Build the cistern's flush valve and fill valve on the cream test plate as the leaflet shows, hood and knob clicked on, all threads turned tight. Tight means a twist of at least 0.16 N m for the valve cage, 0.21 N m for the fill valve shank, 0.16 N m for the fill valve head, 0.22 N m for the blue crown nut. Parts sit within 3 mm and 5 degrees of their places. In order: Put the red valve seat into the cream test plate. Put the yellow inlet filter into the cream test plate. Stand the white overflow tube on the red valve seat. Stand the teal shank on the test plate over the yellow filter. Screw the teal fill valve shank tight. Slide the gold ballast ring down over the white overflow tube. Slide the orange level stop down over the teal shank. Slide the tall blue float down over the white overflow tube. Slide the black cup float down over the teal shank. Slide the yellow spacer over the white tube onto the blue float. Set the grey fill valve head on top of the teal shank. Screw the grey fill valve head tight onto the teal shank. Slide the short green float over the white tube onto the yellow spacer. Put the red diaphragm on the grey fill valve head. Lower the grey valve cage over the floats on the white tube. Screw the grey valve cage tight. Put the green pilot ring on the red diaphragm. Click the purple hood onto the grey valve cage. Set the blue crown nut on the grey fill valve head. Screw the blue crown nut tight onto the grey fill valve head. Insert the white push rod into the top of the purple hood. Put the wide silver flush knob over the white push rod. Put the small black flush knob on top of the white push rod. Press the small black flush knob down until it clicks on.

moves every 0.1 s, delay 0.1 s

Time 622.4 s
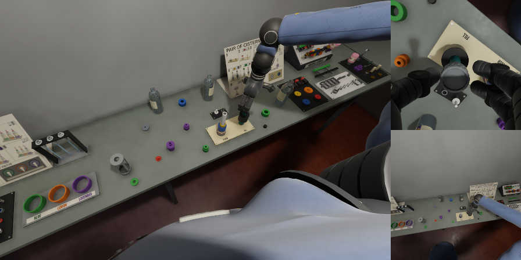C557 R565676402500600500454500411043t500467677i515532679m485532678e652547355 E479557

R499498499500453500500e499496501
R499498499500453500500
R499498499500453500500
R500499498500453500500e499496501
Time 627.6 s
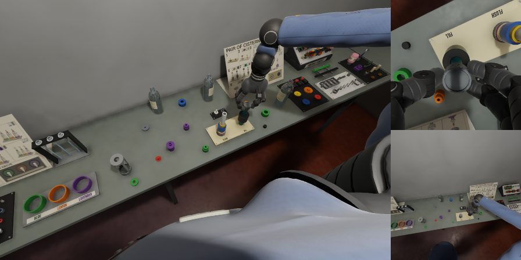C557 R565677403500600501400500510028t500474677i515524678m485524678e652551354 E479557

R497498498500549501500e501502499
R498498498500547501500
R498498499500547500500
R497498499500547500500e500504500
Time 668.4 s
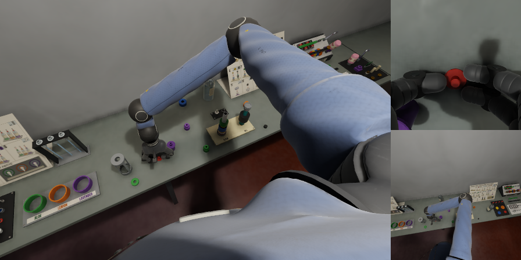C557 R454721350501600501401501487017t500478659i515517660m485517660e539584391 E479557

Ri500498499
Rt500503499i500497499
Rt500503499m500497499
Ri500497499
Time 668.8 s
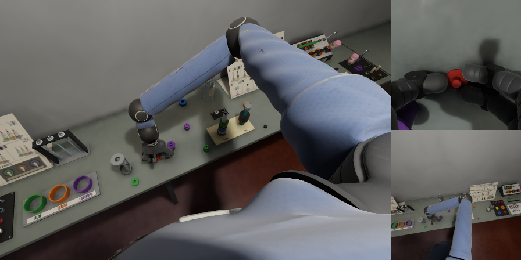C557 R454721350501600501401501487016t500478659i515517660m485516660e539584391 E479557

Rt500504499m500497499
R499498499
R499496499
R499491499e500492502
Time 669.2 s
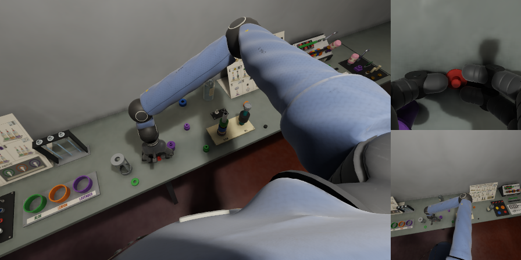C557 R454721350501600501401501487015t500479659i515516660m485516661e539584391 E479557

R500485499
R500480498
R500478498
R499481499
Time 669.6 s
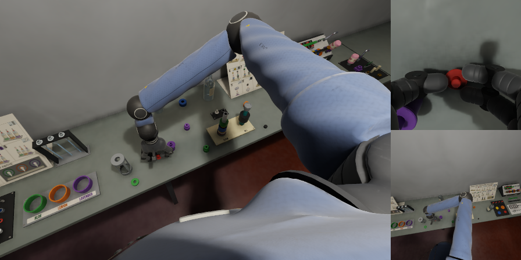C557 R454716350501600501401501487015t500479659i515516660m485516661e540580392 E479557

R499487499
hold
hold
hold
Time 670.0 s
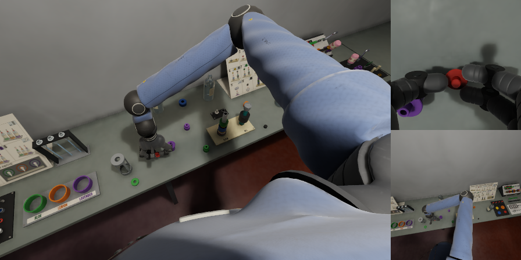C557 R454710350500600501401500487015t500479659i515516660m485516661e540577393 E479557

hold
R505496501
R511492504
R520487509e524487504
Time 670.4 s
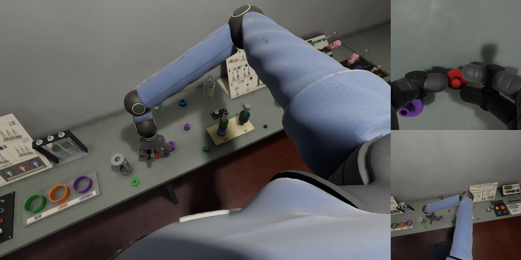C557 R455710350501600501401501487015t500479659i515516660m485516661e541577393 E479557

R529482514e533483504
R537478518e544479504
R542476519500501499500e548479502
R544474521501501499500e552477500
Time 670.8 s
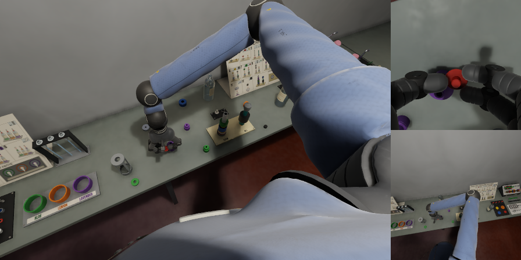C557 R467703357500600501401501487015t500479659i515516660m485516661e555569394 E479557

R544475522e553477497
R544475522e552477494
R543474521501501499500e552478492
R544474521e553478489
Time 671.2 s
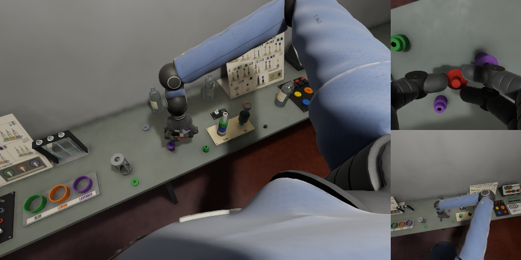C557 R486692367501600502401501488015t500479659i515516660m485516661e578559394 E479557

R544475521
R544475521
R544475521500500498500
R543475522501501498500
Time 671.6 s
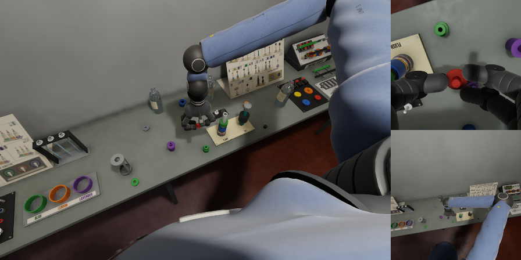C557 R506682377501600503401501489015t500479659i515516660m485516661e601550388 E479557

R543478521e547484478
R545481522e545486476
R546484522501500499500e545490474
R547489523501501499500e543496473
